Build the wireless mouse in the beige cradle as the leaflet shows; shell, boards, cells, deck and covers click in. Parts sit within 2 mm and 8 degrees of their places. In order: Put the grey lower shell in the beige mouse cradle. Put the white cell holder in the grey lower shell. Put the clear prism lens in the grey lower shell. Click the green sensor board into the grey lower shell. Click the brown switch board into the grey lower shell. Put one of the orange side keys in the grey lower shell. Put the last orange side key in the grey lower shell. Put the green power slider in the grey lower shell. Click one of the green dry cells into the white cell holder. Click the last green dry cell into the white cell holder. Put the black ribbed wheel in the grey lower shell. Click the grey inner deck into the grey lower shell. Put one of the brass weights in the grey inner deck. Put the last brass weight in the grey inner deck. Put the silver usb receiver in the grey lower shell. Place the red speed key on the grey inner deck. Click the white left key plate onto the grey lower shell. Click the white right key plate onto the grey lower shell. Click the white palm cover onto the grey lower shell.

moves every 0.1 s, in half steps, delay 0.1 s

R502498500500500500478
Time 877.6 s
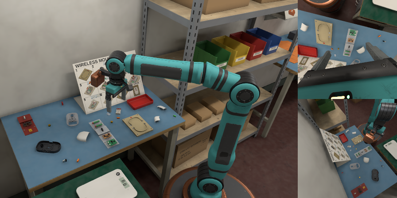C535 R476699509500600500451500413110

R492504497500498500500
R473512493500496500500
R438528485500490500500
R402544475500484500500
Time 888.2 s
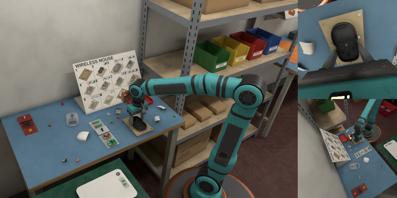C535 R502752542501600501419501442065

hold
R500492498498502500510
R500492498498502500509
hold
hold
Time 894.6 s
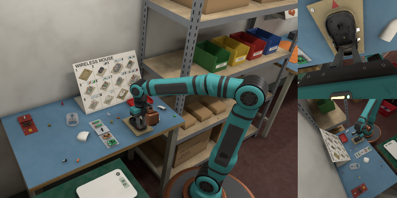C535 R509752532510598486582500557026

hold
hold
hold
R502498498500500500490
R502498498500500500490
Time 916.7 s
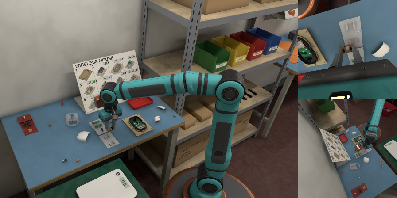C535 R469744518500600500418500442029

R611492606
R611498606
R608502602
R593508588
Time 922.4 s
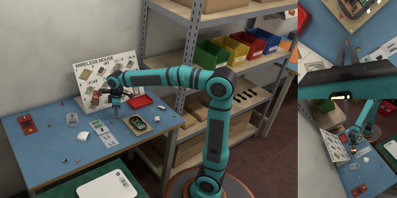C535 R471748553500600500509500400018

hold
R508506499500502500500
R514516500500504500500
R518530502500506500500
R519536504500506500500
R514532502
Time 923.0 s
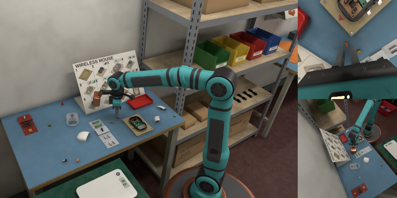C535 R473751553500600500508500400018

R508520501
R504508500
hold
hold
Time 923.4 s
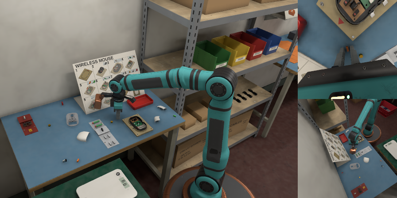C535 R475755553500600500506500400018

hold
R502498500500500500482
hold
hold
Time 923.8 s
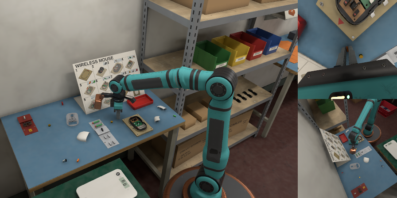C535 R475756553500600500506500400005

hold
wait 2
R502480498500502500500
R505462495500506500500
R520444482500524500500
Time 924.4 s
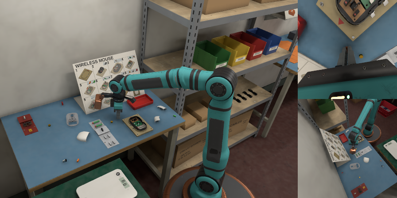C535 R475754553500600500505500400005

R540440467500546500500
R562450446500574500500
R581468432500592500500
R590486423500604500500
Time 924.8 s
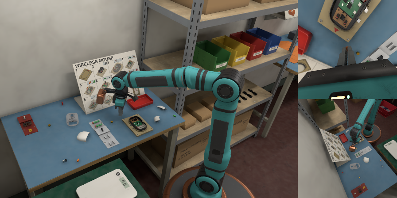C535 R481746548500600500477500403005

R590498425500604500500
R579508434500592500500
R562514446500574500500
R540518465500546500500
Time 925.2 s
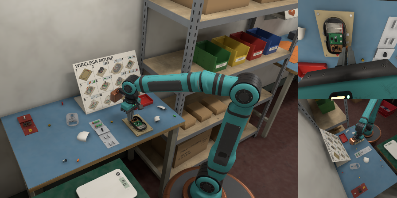C535 R495746536500600500428500431005

R520518482500524500500
hold
R502506498
R502500500
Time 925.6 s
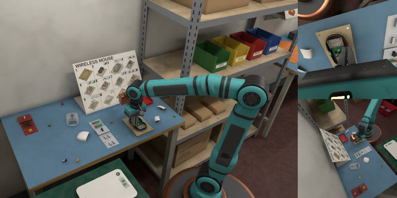C535 R499749532500600500418500443005

hold
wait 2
R500500500
R500504500
R500508500
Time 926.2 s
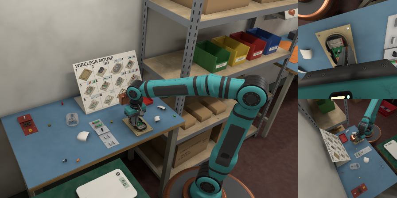C535 R499749532500600500418500443005

R502508500
R502508500
hold
hold
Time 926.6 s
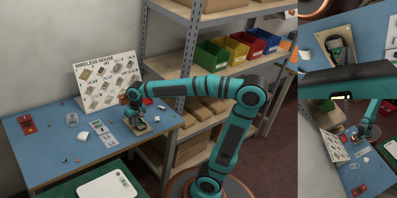C535 R499751533500600500418500443005

hold
hold
R502498500500500500510
R502498500500500500505
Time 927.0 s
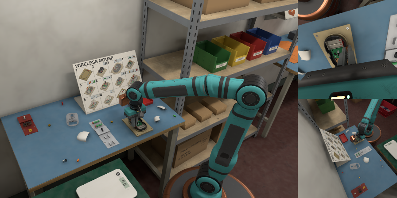C535 R499751533500600500418500443015

hold
hold
R502488498
R500472498
R486458485500506500500
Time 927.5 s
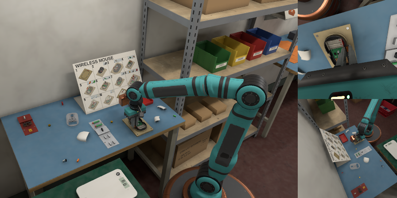C535 R499750532500600500418500443010

R462450464500516500500
R432456433500526500500
R405470408500536500500
R389484392498542500509
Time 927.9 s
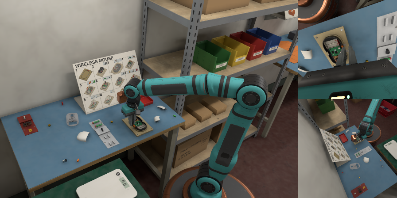C535 R494744528500600501414500449010

R380492387498544500500
R378496383498546500500
R378498383498546500500
R378500381498546500500
